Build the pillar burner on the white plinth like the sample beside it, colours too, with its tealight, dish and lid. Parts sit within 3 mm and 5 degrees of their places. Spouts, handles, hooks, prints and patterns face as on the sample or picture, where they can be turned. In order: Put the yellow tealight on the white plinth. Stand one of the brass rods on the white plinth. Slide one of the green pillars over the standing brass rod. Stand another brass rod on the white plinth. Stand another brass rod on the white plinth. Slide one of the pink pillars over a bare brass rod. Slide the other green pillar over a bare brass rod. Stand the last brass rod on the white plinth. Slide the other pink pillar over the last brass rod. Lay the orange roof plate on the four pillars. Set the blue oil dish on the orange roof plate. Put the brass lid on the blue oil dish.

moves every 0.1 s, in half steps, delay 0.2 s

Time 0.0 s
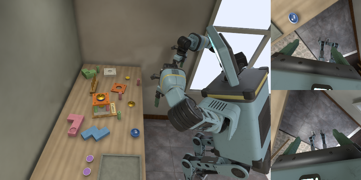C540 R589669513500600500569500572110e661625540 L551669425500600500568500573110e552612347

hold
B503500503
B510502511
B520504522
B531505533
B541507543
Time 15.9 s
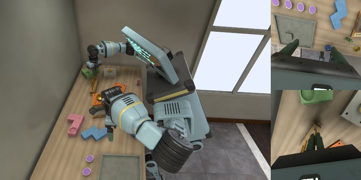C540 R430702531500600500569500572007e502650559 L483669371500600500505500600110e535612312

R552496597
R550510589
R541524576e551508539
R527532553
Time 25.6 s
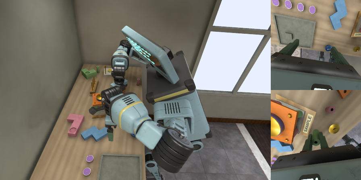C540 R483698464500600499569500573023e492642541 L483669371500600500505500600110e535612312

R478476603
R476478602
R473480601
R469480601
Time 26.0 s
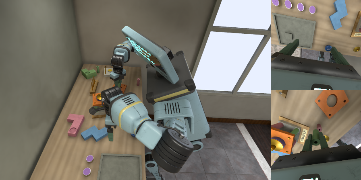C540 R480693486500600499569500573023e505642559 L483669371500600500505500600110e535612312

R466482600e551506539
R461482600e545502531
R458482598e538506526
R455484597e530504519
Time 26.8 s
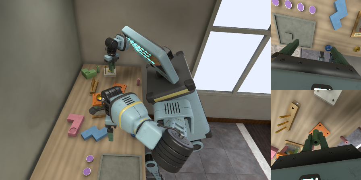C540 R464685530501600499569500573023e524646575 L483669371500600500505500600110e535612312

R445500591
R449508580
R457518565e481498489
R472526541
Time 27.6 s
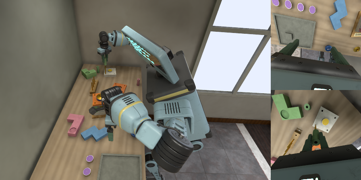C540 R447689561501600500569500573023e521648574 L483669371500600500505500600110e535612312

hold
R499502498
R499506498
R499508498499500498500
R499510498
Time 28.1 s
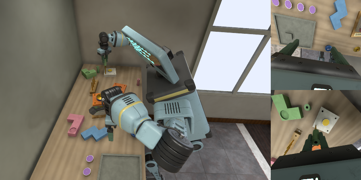C540 R446690560500600500569500573023e521648574 L483669371500600500505500600110e535612312

R499510498
R500508500
R500508500
R500508500
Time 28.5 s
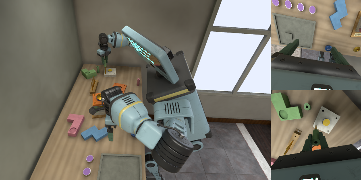C540 R446692560501600499569499573023e521649574 L483669371500600500505500600110e535612312

R500508500
R500510500
R500508500
hold
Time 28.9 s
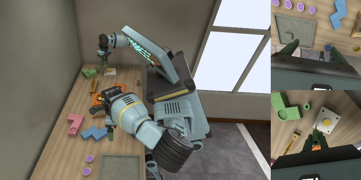C540 R446694560501600499569500573023e521650574 L483669371500600500505500600110e535612312

hold
R500520500
R500540500
R500554500
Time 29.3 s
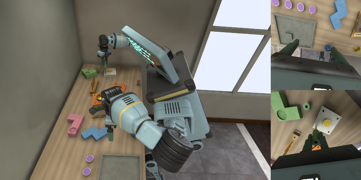C540 R446695560501600500569500573023e521650574 L483669371500600500505500600110e535612312

R500556500
R500552500
R500542500e498508501
R500532500
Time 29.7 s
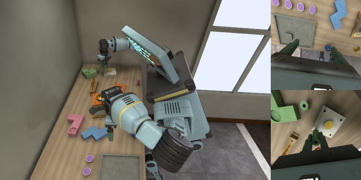C540 R446705560501600500569499573023e521654575 L483669371500600500505500600110e535612312

R500518500
R500512500
R500506500500500500514
R500504500
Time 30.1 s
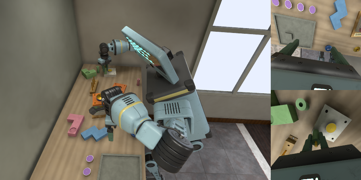C540 R446712560501600500569499573023e522656575 L483669371500600500505500600110e535612312

hold
hold
R500496500
R500474500
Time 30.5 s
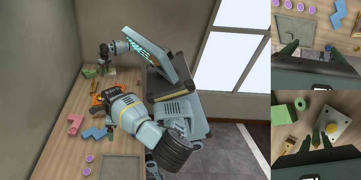C540 R446713560501600500569499573037e522656575 L483669371500600500505500600110e535612312

R500450500
R499426498
R499416494
R490424471e483466484
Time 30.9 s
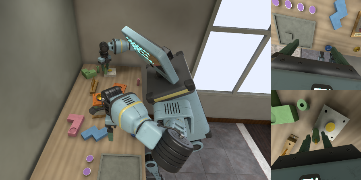C540 R446708560501600500569500573037e522654575 L483669371500600500505500600110e535612312

R477440447
R468460424
R463474409500500500489
R459486402
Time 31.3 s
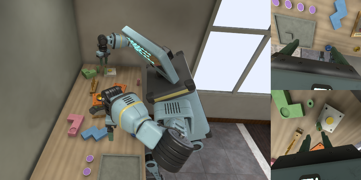C540 R444692554501600499569500573037e518648572 L484669371500600500505500600110e535612312

R458494400501500502500
R459506402e447490444
R464516411
R474528437
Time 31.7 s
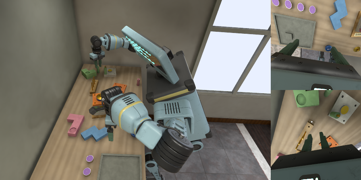C540 R435688534501600500569500573026e506646562 L483669371500600500505500600110e535612312

R485536465
R493526486
R498510496
hold
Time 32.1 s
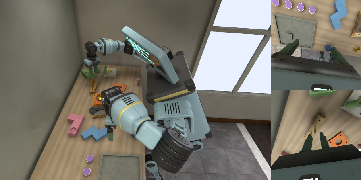C540 R429694519500600500569500573026e498647553 L483669371500600500505500600110e535612312

hold
R500524500
R500550500
R501566502
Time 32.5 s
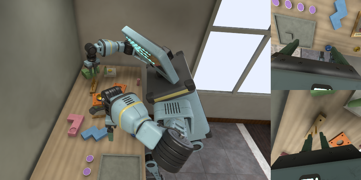C540 R429695519500600500569500573026e498647553 L483669371500600500505500600110e535612312

R500562500
R500550500e498516501
R500534500
R499514498
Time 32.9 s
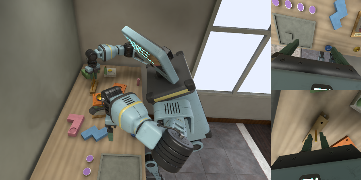C540 R429709519500600500569500573026e498653554 L483669371500600500505500600110e535612312

hold
R500500500
R500500500500500500474
hold
hold
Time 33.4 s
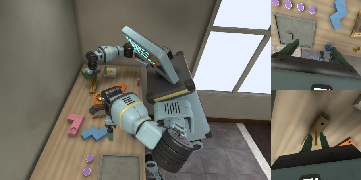C540 R429712519500600500569500573026e498655554 L483669371500600500505500600110e535612312

hold
R500496500
R500478500
R499454503
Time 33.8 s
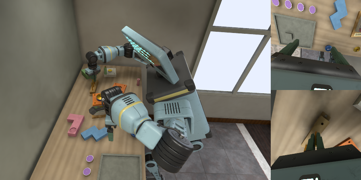C540 R429712519500600500569500573007e498655554 L483669371500600500505500600110e535612312

R498436514
R494430532
R487438563
R482450588e511478508
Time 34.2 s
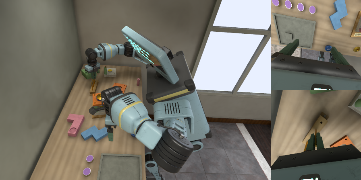C540 R429703520500600500569500573007e498651554 L483669371500600500505500600110e535612312

R486462604e512478510
R493470609
R506480609
R521480606
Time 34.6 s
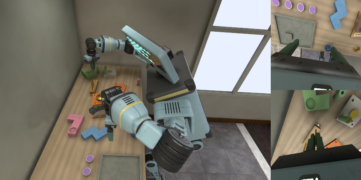C540 R426691537500600500569500573007e500646556 L483669371500600500505500600110e535611312

R536490605
R546500600
R555520591e555506551
R557538581
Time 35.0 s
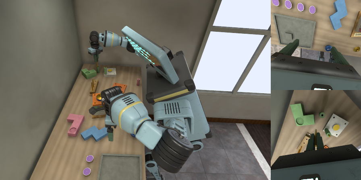C540 R430688561500600500569500573007e506646562 L483669371500600500505500600110e535612312

R545554558
R530566536
R514558518
R505542506
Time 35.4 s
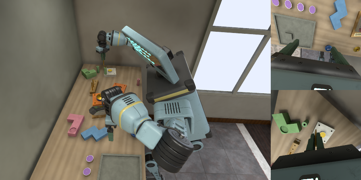C540 R442695578500600500569500573007e518650572 L484669371500600500505500600110e535612312

R502522499
hold
hold
hold
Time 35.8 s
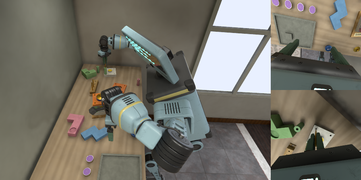C540 R444705580500600500569500573007e520654574 L483669371500600500505500600110e535612312

R498502501
R499506503499500498500
R499508503
R499510503
R500510500
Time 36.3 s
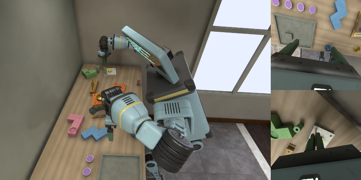C540 R443706580501600500569500573007e520654574 L483669371500600500505500600110e535612312

R500510500
R500510500
R500510500
R500510500
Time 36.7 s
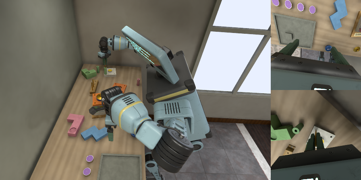C540 R443708580501600500569499573007e520655574 L483669371500600500505500600110e535612312

R500510500
R500510500
R500510500
R500510500
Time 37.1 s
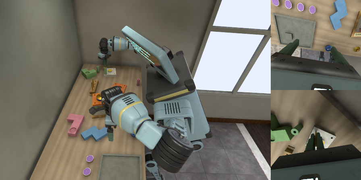C540 R443710580501600500569499573007e520656574 L483669371500600500505500600110e535612312

R500510500
R500508500
R500500500
hold
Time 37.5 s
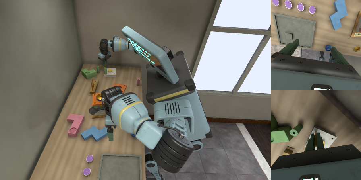C540 R443712580501600500569500573007e520656574 L484669371500600500505500600110e535612312

hold
hold
hold
hold
R500500500500500500514
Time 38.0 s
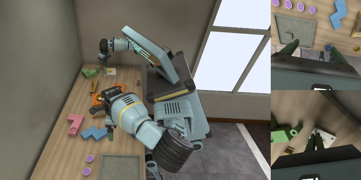C540 R443712580501600500569499573007e520656574 L483669371500600500505500600110e535612312

hold
hold
hold
hold
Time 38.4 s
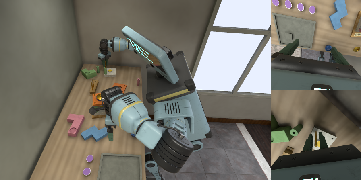C540 R443712580501600500569499573021e520656574 L483669371500600500505500600110e535612312

R500484500
R500458500
R499434498
R499418494
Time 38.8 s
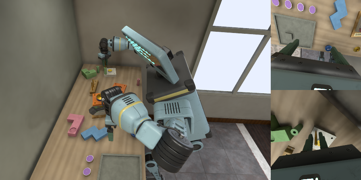C540 R443709580501600500569500573021e520656574 L483669371500600500505500600110e535612312

R495422473
R489436443
R484456416e477476482
R481470402500500500505e477482481
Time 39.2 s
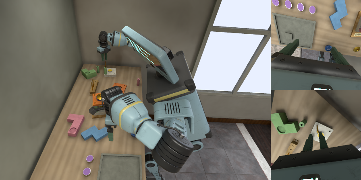C540 R443693576501600500569500573021e519651573 L483669371500600500505500600110e535612312

R479480392e469488475
R479488389e465488471
R479492389
R479496392
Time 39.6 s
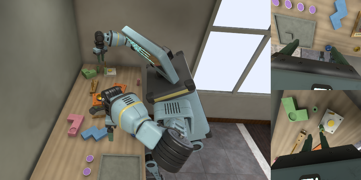C540 R438687555501600500569500573026e513647568 L483669371500600500505500600110e535612312

R478500390
R477504388
R479512392e459498451
R481522397e461498450
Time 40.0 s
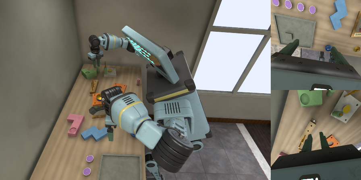C540 R433686531501600500569500573026e505646560 L483669371500600500505500600110e535612312

R486532420
R489540447
R494532476
R498514492
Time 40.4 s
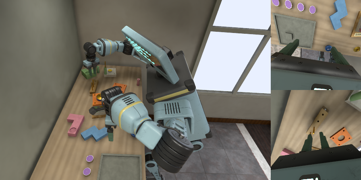C540 R430692511501600500569499573026e496646550 L483669371500600500505500600110e535612312

hold
R500500500
hold
R500516500
R500540500
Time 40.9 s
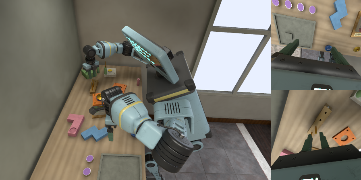C540 R429695509501600500569500573026e495648548 L483669371500600500505500600110e535612312

R500560500
R498566501501500502500
R498556501
R500542500e502514504
